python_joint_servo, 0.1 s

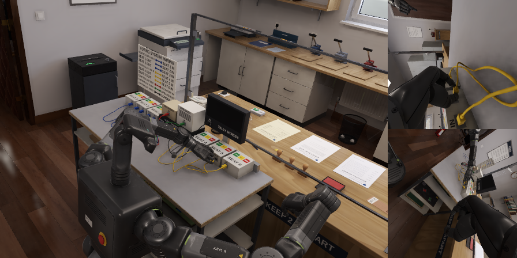R joints 116 69 -95 75 128 -83 -86, 506 -402 1073, 34 0 -94, 0 100 0, 20, tips 15 22 124, 15 72 125, 6 43 74, -10 40 66, -21 39 59. L joints 107 36 -133 67 13 27 30, 691 199 906, 73 -10 -67, 8 99 -6, 3, tips 15 -34 124, 20 -59 126, 7 -45 63, -10 -43 56, -22 -42 51. Torso joints 250. Base. Camera -443 -798 1941, 61 62 -49, 74 -66 9
right.servo_j([2.018, 1.198, -1.651, 1.318, 2.239, -1.453, -1.508])
right.gripper.move(0.020)
right.move_thumb(0.015, 0.022, 0.124)
right.move_index(0.015, 0.072, 0.125)
right.move_middle(0.006, 0.043, 0.074)
right.move_ring(-0.010, 0.040, 0.066)
right.move_little(-0.021, 0.039, 0.059)
left.servo_j([1.868, 0.625, -2.322, 1.163, 0.225, 0.479, 0.515])
left.gripper.move(0.003)
left.move_thumb(0.015, -0.034, 0.124)
left.move_index(0.020, -0.059, 0.126)
left.move_middle(0.007, -0.045, 0.063)
left.move_ring(-0.010, -0.043, 0.056)
left.move_little(-0.022, -0.042, 0.051)
torso.move(0.250)
base.move(0.000, 0.000, 0.000)

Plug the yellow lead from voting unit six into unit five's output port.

right.servo_j([2.022, 1.198, -1.650, 1.317, 2.238, -1.456, -1.506])
right.move_thumb(0.015, 0.023, 0.124)
right.move_index(0.015, 0.071, 0.125)
right.move_little(-0.022, 0.039, 0.059)
left.servo_j([1.831, 0.629, -2.260, 1.112, 0.152, 0.531, 0.531])
left.gripper.move(0.000)
left.move_thumb(0.018, -0.055, 0.116)
left.move_index(0.020, -0.040, 0.118)
torso.move(0.248)
